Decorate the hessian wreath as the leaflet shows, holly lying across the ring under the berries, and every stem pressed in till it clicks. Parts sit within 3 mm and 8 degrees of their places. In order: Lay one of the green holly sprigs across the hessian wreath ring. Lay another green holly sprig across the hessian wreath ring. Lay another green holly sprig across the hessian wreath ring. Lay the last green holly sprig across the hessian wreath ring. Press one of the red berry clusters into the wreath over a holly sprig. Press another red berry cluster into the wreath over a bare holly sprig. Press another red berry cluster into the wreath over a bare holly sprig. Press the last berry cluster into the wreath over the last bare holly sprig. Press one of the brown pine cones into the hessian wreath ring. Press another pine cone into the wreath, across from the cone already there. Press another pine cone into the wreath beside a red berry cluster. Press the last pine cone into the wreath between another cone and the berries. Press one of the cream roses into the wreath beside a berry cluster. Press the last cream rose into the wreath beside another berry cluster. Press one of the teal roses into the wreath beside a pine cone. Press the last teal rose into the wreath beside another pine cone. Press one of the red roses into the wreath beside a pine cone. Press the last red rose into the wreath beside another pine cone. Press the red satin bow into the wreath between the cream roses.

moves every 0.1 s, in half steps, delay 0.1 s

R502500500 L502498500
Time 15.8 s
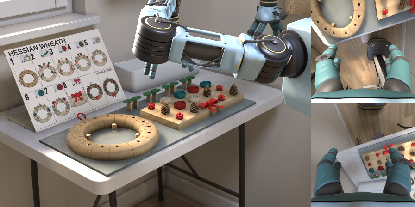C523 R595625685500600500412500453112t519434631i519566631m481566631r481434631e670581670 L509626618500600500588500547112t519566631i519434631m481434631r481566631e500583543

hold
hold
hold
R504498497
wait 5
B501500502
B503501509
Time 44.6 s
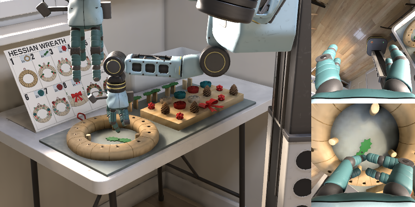C523 R469679630500600500479500598000t501501632i519513606m481513605r481487606e545620622 L467582493500600500495500600112t519566631i519434631m481434631r481566631e531539453

R500464502500550500500e496500501
R500472500500550500500e495500503
R500480500500550500500e493498497
R500486500500548498500e493498497
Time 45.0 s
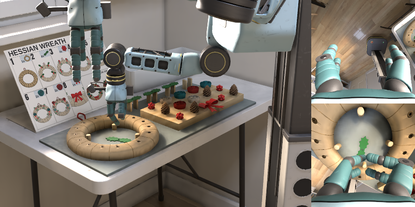C523 R468673629500600500507500600000t501500632i519513606m481513605r481487606e545620622 L467582493500600500495500600112t519566631i519434631m481434631r481566631e531539453

R500492502500538500500e495500497
hold
R502498502500510500500
hold
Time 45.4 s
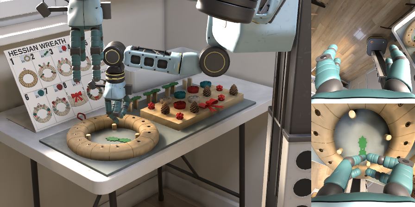C523 R468672629500600500527500596000t501500632i519513606m481513605r481487606e544620622 L467582493500600500495500600112t519566631i519434631m481434631r481566631e531539452

hold
hold
Rt501497501i500501503m500502503r500498503
R500500502t504481505i500512515m500512515r500488515
Rt509460506i500531525m500532525r500468525
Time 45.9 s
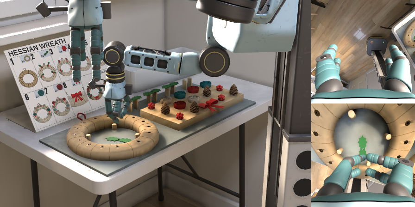C523 R468672629500600500528500596000t502498633i519514607m481513607r481486607e544620621 L467582493500600500495500600112t519566631i519434631m481434631r481566631e531539452

Rt513449501i500544523m500544523r500456523
Rt513453495i500539513m500539513r500461513
hold
Rt505485495
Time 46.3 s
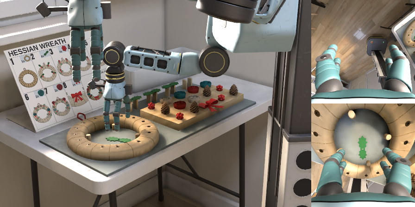C523 R468672629500600500527500596102t517440634i519559632m481558632r481441632e544620621 L467582493500600500495500600112t519566631i519434631m481434631r481566631e531539452

Ri500508499m500508499r500493499
Ri500505499m500505499r500495499
Rt500511499i500490499m500490499r500510499
Ri500489500m500489500r500511500
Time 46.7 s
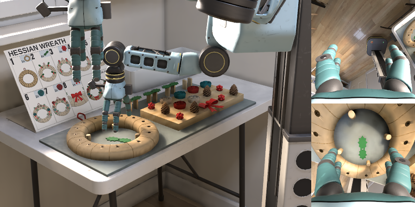C523 R468672629500600500527500596112t519435632i519565631m481565631r481435632e544620621 L467582493500600500495500600112t519566631i519434631m481434631r481566631e531539452

Rt500510499i500489499m500489499r500510499
Rt500511499i500490499m500489499r500510499
Rt500512496i500490499m500489498r500510499
Rt500513491i500488493m500488492r500511494
